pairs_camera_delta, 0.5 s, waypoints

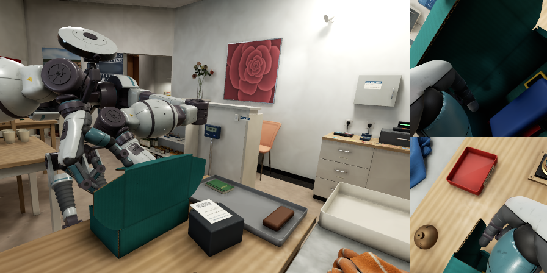R -214 93 512, 62 68 38, -37 69 -62, 43, tips 22 14 153, 21 101 154, 8 54 93. L -173 172 702, 22 88 41, -81 -7 58, 40, tips 21 -17 153, 21 -98 155, 9 -55 85. Camera 1238, 7 -98 -20

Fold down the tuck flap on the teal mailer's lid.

R: position x=+1 y=-12 z=-12 rotation rx=-20.6 ry=-6.1 rz=+5.1 grip=+3 thumb thumb_x=-1 thumb_y=+0 thumb_z=+1 index index_x=+0 index_y=+5 index_z=+0 middle middle_x=+0 middle_y=+0 middle_z=+1 | L: position x=+33 y=-70 z=+41 rotation rx=-11.8 ry=-15.1 rz=+3.3 grip=-1 thumb thumb_x=+0 thumb_y=-1 thumb_z=+0 index index_x=+0 index_y=+0 index_z=+0 middle middle_x=+0 middle_y=+1 middle_z=+8
